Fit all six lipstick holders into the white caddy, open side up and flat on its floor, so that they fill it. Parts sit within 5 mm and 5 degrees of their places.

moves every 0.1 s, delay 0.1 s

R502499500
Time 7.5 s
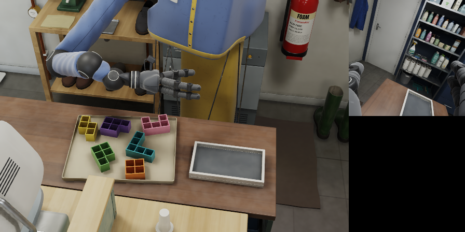C543 R514746557600506503505470405152t500408677i515590678m485590678e381790643

B499503500
B496512500
B493524500
B490534500
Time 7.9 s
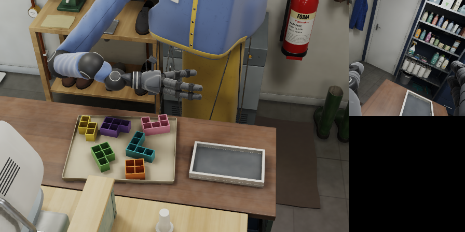C543 R518746556600506503505470405152t500408677i515590678m485590678e387790641

B487544500
B484553499
B482558499
B481561500
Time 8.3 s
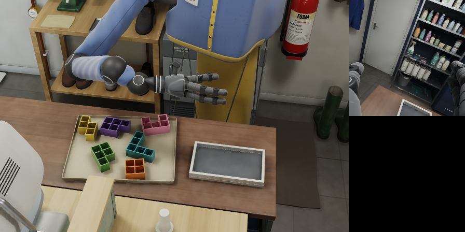C543 R538746551600506503505470405152t500408677i515590678m485590678e402790637

B481562500
B482560500
B483556500
R500499501 B485550500
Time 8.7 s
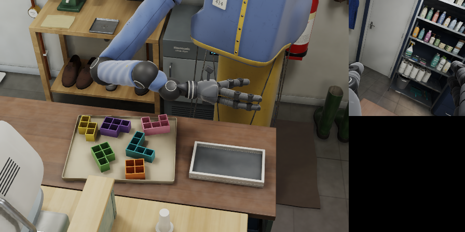C543 R567746542600506503505470405152t500408677i515590678m485590678e434790628

B487541500
B490531500
B494519500
hold
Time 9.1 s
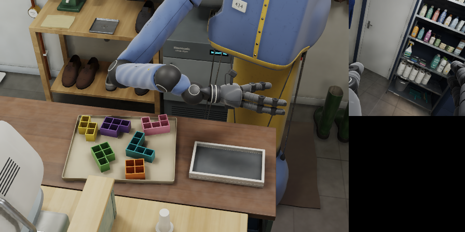C543 R581746539600506503505470405152t500408677i515590678m485590678e446790625

hold
hold
hold
hold
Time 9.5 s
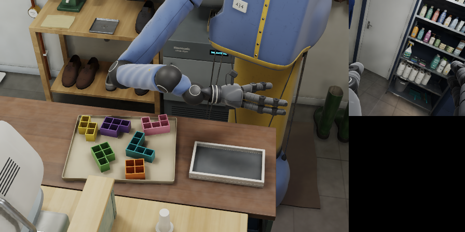C543 R580746539600506503505470405152t500408677i515590678m485590678e448790625

hold
hold
hold
R497500501500500503500t500505500i500495500m500495500
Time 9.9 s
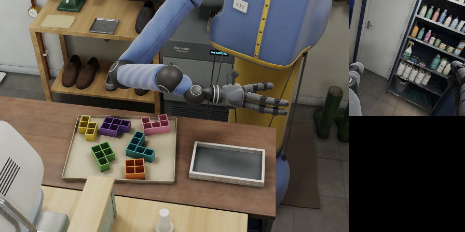C543 R581746539600506503505470405152t500408677i515590678m485590678e448790625

R492500502499501506500t500512500i500488500m500488500
R486500503499502509500
R480502504499503513500t500510499i500490499m500490499
R474503504498503516500t500508499i500490499m500490499
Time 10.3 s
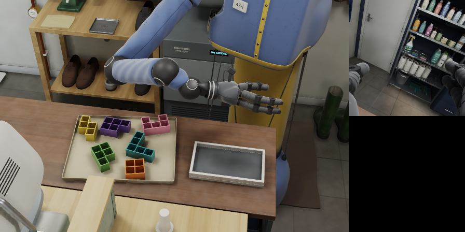C543 R576747540599516501506470405136t500419677i515579679m485579679e444785625

R471503505498504518500t500507500i500489500m500489500
R468503505499504519500t500506500i500488500m500488500
R468504505499504519500t500506500i500487500m500487500e467446506
R468504505498504519500t500507500i500488500m500488500e465438509
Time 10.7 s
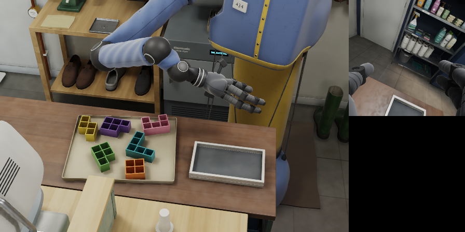C543 R562749542591541494508469405115t500428677i515566678m485566678e432769626

R466504506498504520500t500508500i500488500m500488500e470442510
R464504507498505520500t500508500i500495500m500495500e472440513
R463505506499505519500t500509500i500495500m500495500e475444516
R461505507499505519500t500509500i500496500m500496500e482453513
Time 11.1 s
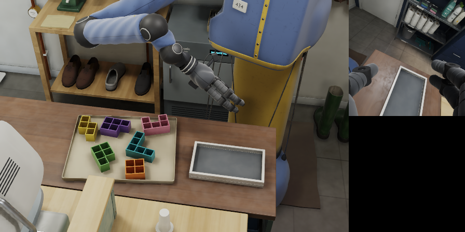C543 R546752544575564486510469406095t500437677i515554678m485554678e418744631

R460506507499505519500t500510500e487462511
R460507506498505519500t500501500i500497500m500497500e489467511
R457507507498506519500t500508500i500490500m500490500
R457507507499506518500t500501500i500499500m500499500e490466514
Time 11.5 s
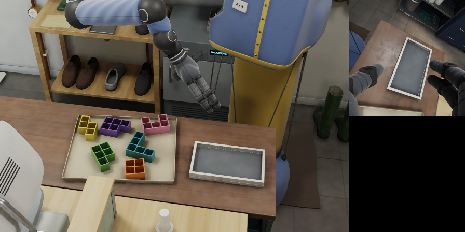C543 R527756546554581479510469406083t500445677i515550678m485550678e411726637

R457508507499505518500t500510499i500494499m500494499e489456517
R456509507500505517500t500501500i500504500m500504500e488449522
R455509508500506516500e490448525
R453508508500506515500t500497500e493445527
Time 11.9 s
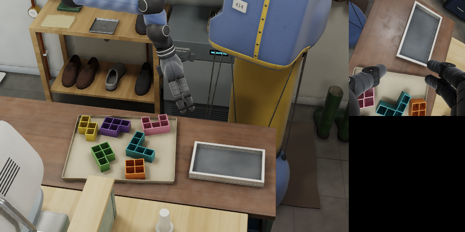C543 R506761549531592475510470405073t500451676i515547678m485547678e407708645

R451509508500506514500t500498500e496447527
R450510508500505513500e498450528
R451510507501505512500e501452524
R450511508502505511500e504455521
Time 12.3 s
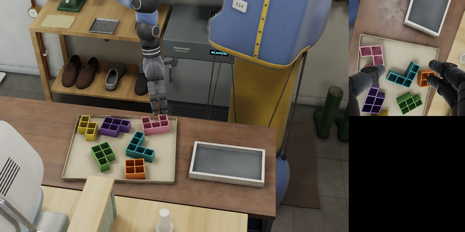C543 R483766552510596473508472404078t500449677i515549678m485549678e405685657

R451511507502505510500e505459519
R451511507502505508500e503474517
R450512507503505507500e498493515
R450514508504505505500e495506512
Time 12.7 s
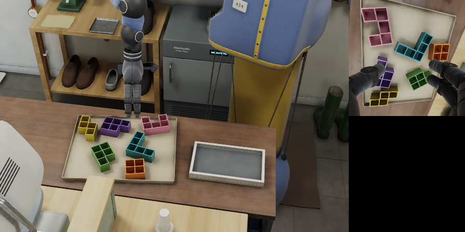C543 R460772555496597476504476403078t500449677i515549678m485549678e407668665

R449515507505505503500e495509510
R451516506506504502500e497506506
R454517506507503500500e501497501
R459518505508503498500e501498497
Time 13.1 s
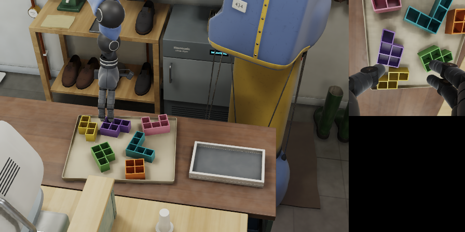C543 R437779558492598485498484401078t500449677i515549678m485549678e405670670

R466518504508503497500e500506492
R474519503507503497500
R482518502506502496500
R491514501505502497500
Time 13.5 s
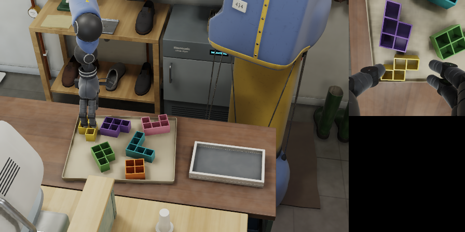C543 R423788560497600496494496400078t500449677i515550678m485550678e405671667

R498509501503501499500
R501504501
R501501501500500500500
hold
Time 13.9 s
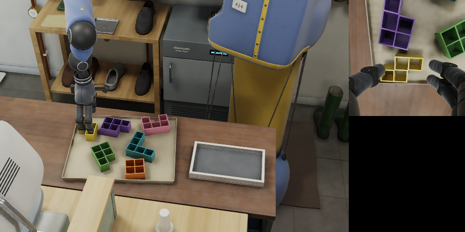C543 R421792560500600500493500400078t500449677i515550678m485550678e405674664

R501499500
hold
hold
hold
hold
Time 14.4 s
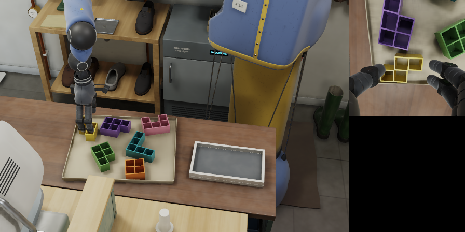C543 R421792560500600500493500400078t500449677i515550678m485550678e405674664

hold
R503497500
hold
R503497501
R502498501
hold
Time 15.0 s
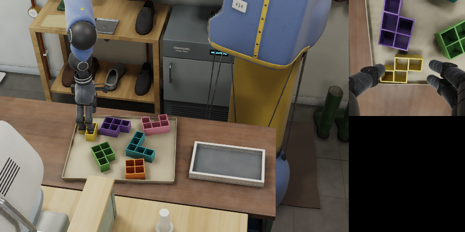C543 R422792560500600500493500400078t500449677i515550678m485550678e405674664

hold
R501504499
R500511498
R500515498
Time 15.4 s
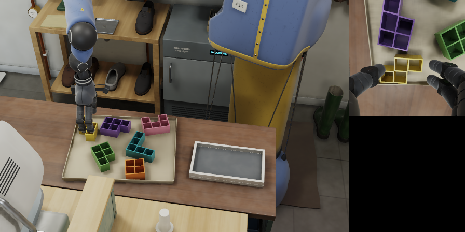C543 R422793560500600500493500400078t500449677i515550678m485550678e405674664

R500515498e500507494
R501512499
R502509501
R502508501
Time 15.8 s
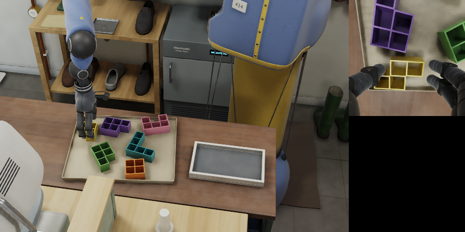C543 R421801559500600500493500400078t500449677i515550678m485550678e405678661

R501507500
R501505500
R502502500
R502500500
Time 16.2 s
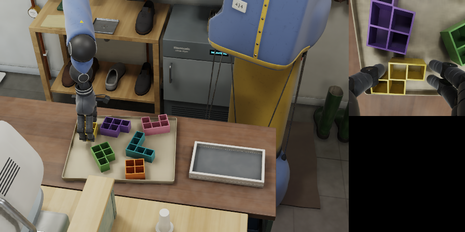C543 R421804559500600500493500400078t500449677i515550678m485550678e405679661

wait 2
Rt500503500i500497500m500497500
Rt500510500i500490500m500490500
Rt500505500i500496500m500496500
Rt500501500
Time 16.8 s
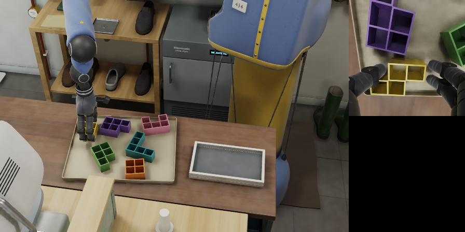C543 R421804559500600500493500400073t500452677i515547678m485547678e405680661

Rt500501500i500499500m500499500
Rt500511498i500492499m500492499
Rt500521496i500484498m500484498
Rt500501500i500499500m500499500
Rt500508499i500493499m500493499
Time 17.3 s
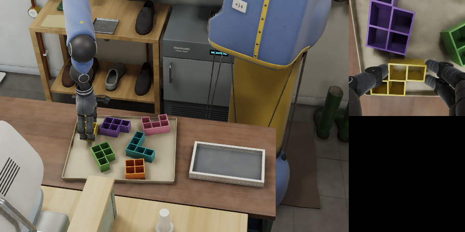C543 R421804559500600500493500400062t500457676i515542678m485542678e405680661

Rt500516497i500487498m500487498
Rt500519496i500485497m500485497
hold
Rt500517497i500487498m500487498
Rt500515497i500488498m500488498
Rt500514497i500489498m500489498
Ri500490499m500490499
R501492501t500513498
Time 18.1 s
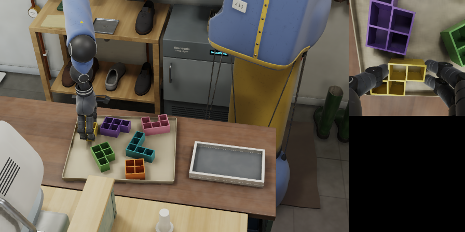C543 R421804559500600500493500400062t500457676i515541678m485541678e405680661

R501484501
R503478500
R504477499
R513477498499498502500e503488500
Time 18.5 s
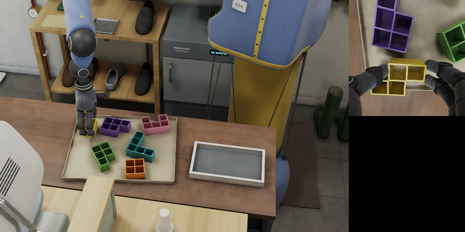C543 R422797559500600500493500400062t500457676i515542678m485542678e405677662

R525478496496496504500t500512498e503487502
R536481495493493506500m500490498e501490505
R542484495490490508500i500490498e501493504
R545486494488488509500e501494503
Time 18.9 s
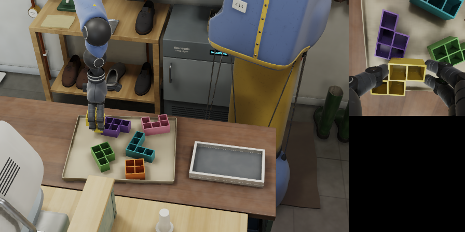C543 R433789557493599491501491400062t500457676i515542678m485542678e406672663

R545489494488488509500e501497500
R545491494488488509500e502497496
R545492493488488509500e503497493
R546493493488488508500e504498489
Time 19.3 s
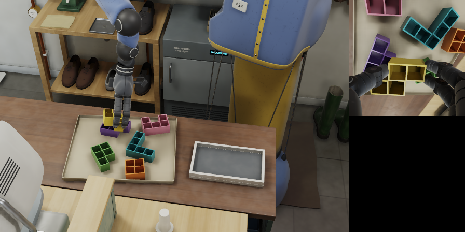C543 R451785554483594472521475405062t500457676i515541678m485541678e407668662

R546494494488488508500e504499487
R546494494487488508500e505502483
R546496494487488508500e506504480
R548496493488488508500
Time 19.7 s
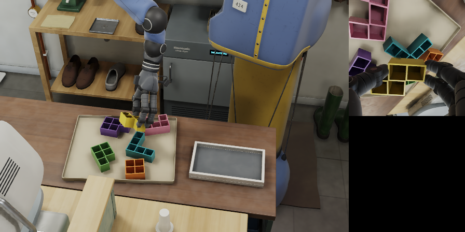C543 R471783550478584451542463417062t500457676i515541678m485541678e410666655

R550497492489488507500
R552497492492487506500e514505466
R554498492496486505500e516501466
R555497490499486504500e519500465
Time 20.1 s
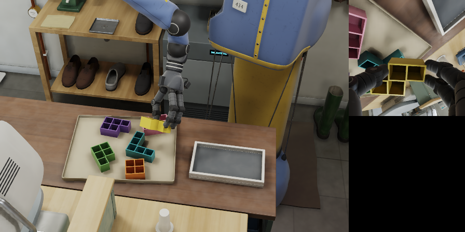C543 R492782546481575436560457432062t500457676i515541678m485541678e417666639

R555498490501486503500e521500466
R554499490504486502500e522497469
R553499490508486502500
R550499490512487501500
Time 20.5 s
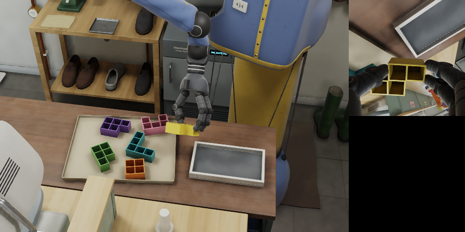C543 R519782541492578437576464446062t500457676i515541678m485541678e432663617

R548500490515487501500e524495475
R546500490516487501500e528494474
R545501490515488502500e529496472
R544502489515488502500e531499471
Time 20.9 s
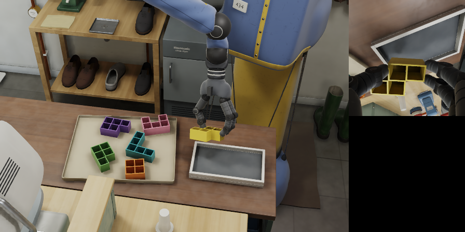C543 R537783538499588453585476454062t500457676i515541678m485541678e442660608

R543503489515488502500e533501471
R542504490515488502500e535502471
R539506491515488502500e537504471
R535507492515488503500
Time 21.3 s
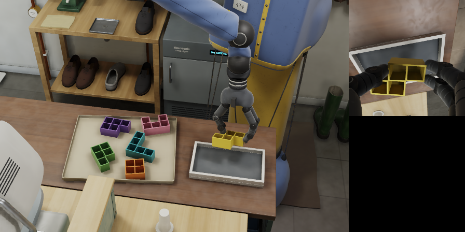C543 R557786534502597477594490468062t500457676i515541678m485541678e463659591

R531507493514489503500
R526509494513490503500
R521510495511491502500
R514509497507494501500
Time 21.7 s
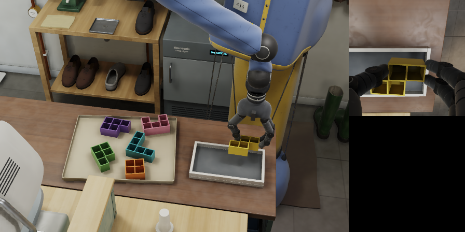C543 R567789532500600496598499480062t500457676i515541678m485541678e475661582

R507507499503498501500
R503504500
hold
R501500501
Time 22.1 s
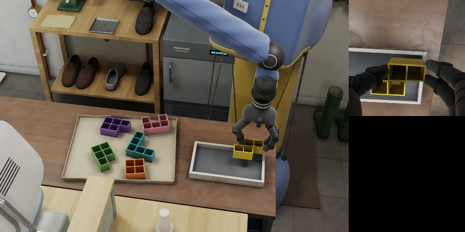C543 R570792531499600500599501484062t500457676i515541678m485541678e482663578

hold
hold
R501499500
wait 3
R501500501
hold
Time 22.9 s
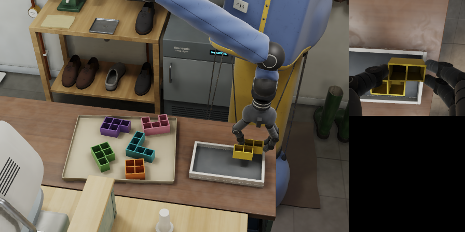C543 R570793531499600500599501483062t500457676i515541678m485541678e481664578

hold
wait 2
R501502501
R501504501
R502505501500499500500
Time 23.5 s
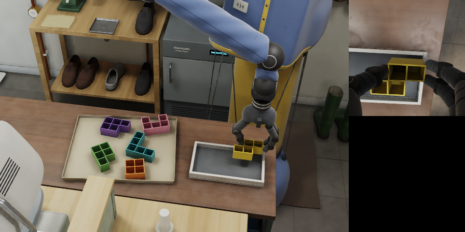C543 R570793531499600500599501483062t500457676i515541678m485541678e481664578

R502505501
R502505501
R502504501499500500500e502501499
R501503500e502500499
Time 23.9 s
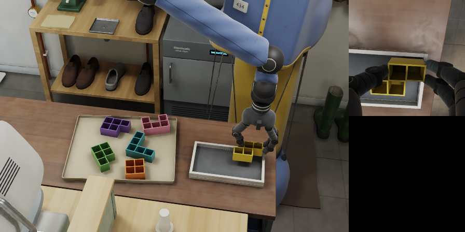C543 R570796531500600500599500484062t500457676i515541678m485541678e481666577

R501502500e500502499
R501502501e499505499
R501503501
R501503501
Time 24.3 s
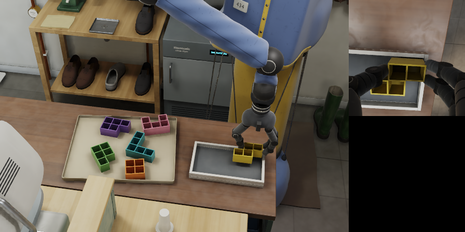C543 R570798531500600500599500484062t500457676i515541678m485541678e482666577

R502504501
R502504501
R502505501
R502504501
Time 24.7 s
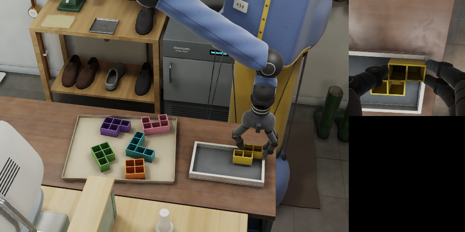C543 R571800532500600500599500484062t500457676i515541678m485541678e482668577

R502503501
R501502500
hold
hold
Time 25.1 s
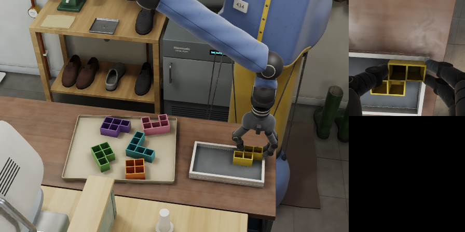C543 R571802532500600500599500484062t500457676i515541678m485541678e482669576

hold
Rt500508498i500494499m500494499
Rt500502500i500499500m500499500
Rt500499500i500501500m500501500
Rt500498500i500502500m500502500
R501500501t500497500i500503500m500503500
Rt500496500i500504500m500504500
hold
Rt500498500
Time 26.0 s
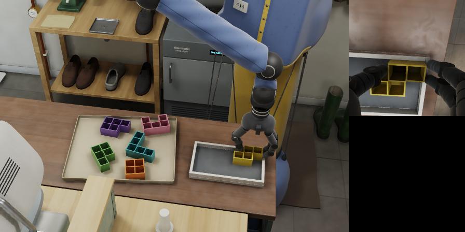C543 R571802532500600500599500484070t500453676i515545678m485545678e482669576

R501498501
R501496501
R501493500
R501490500
R501488500
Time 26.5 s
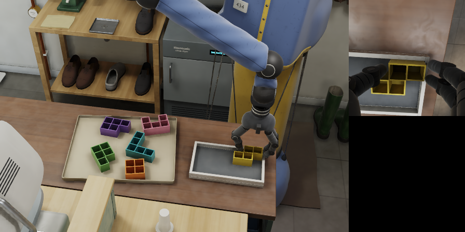C543 R571801532500600499599500484072t500452676i515547678m485547678e482668576

R502487501
R502488501
hold
hold
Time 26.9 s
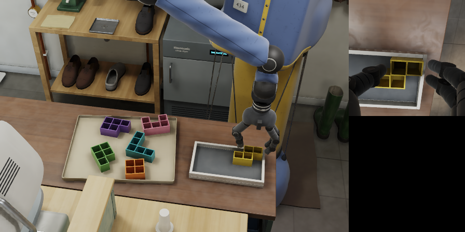C543 R571796532500600499599500484072t500452676i515547678m485547678e482666578

hold
R501499500
R500497501499500500500t500497500i500503500m500503500
R496492501496499500500
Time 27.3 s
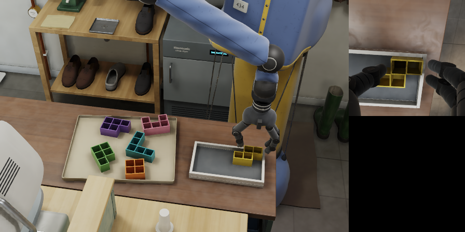C543 R571795532500600499599500484072t500452676i515547678m485547678e482665578

R489488502493497499500e484489512
R479486503488496499500
R469487503484495499500
R461489503483494500500
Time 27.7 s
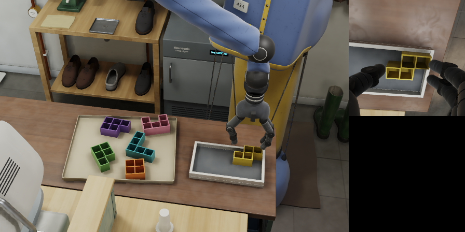C543 R564791532501599485599498489078t500449676i515549678m485549678e474661583

R455490503483494501500e453493535
R455492503483495503500e455495535
R455494503482495505500e459499533
R457496502483495506500e463503531
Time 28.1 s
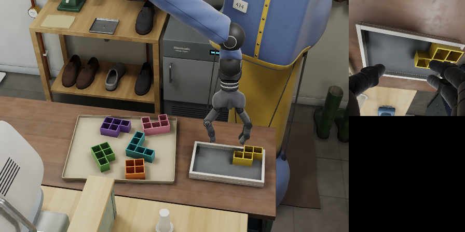C543 R544787532501592460600498499078t500449676i515549678m485549678e455657597

R457497502484496507500e464506530
R456498503484497508500e467510528
R456498502485497509500e468512528
R453499502488497511500e469512529
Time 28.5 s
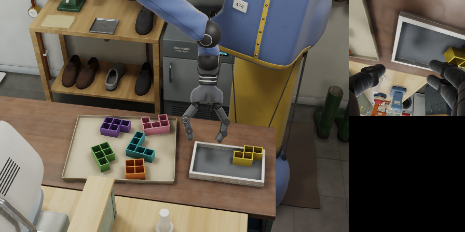C543 R524785532495579439599509504078t500449676i515549678m485549678e440659610

R450499501492498512500e471511530
R450500501497498511500e474507531
R450500501501498511500
R450500500504498510500
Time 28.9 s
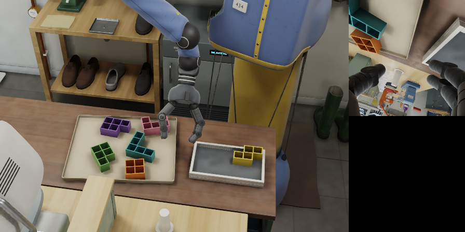C543 R501785532485572432596526507078t500449676i515549678m485549678e428662623

R449501500508497509500e480501532
R451501499512497506500e486495529
R453500498516497504500e490493524
R454501498518497502500e493494518
